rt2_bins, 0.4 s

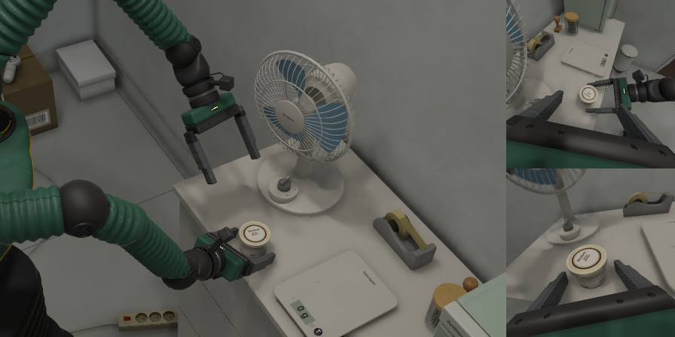R 620 215 837, 47 74 -48, 85 -53 1, 94. L 560 278 1012, 50 -42 -76, -64 -77 0, 110. Camera 691 -961 2271, -5 70 -71, 99 14 7

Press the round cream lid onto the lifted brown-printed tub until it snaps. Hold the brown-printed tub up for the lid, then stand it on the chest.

0 119 114 143 128 128 128 0 128 128 128 128 128 128 0
